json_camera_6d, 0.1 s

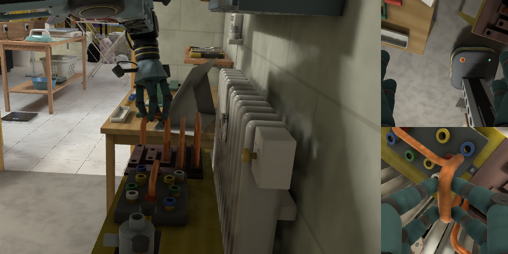R -85 -28 895, 14 99 -1, -50 8 86, 9, tips 19 -12 130, 19 13 130, -19 14 130, -19 -12 130. L -158 -295 1194, -6 95 29, 28 30 -91, 112, tips 19 66 131, 19 -66 131, -19 -66 131, -19 66 131. Base. Camera 1119, 6 -95 -30
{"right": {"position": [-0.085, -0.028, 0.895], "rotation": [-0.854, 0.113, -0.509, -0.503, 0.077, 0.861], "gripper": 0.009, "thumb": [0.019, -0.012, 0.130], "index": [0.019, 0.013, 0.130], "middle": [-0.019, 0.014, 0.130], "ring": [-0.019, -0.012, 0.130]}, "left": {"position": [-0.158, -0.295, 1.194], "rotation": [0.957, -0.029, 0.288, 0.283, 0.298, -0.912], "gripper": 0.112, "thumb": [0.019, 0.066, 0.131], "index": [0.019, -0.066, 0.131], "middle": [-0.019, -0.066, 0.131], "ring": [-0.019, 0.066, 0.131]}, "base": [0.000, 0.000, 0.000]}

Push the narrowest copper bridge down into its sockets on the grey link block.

{"right": {"position": [-0.081, -0.014, 0.869], "rotation": [-0.945, 0.048, -0.322, -0.319, 0.063, 0.946], "gripper": 0.000, "thumb": [0.019, -0.004, 0.127], "index": [0.019, -0.001, 0.124], "middle": [-0.019, 0.000, 0.124], "ring": [-0.019, 0.001, 0.124]}, "left": {"position": [-0.158, -0.295, 1.194], "rotation": [0.957, -0.029, 0.288, 0.283, 0.299, -0.911], "gripper": 0.112, "thumb": [0.019, 0.066, 0.131], "index": [0.019, -0.066, 0.131], "middle": [-0.019, -0.066, 0.131], "ring": [-0.019, 0.066, 0.131]}, "base": [0.000, 0.000, 0.000]}
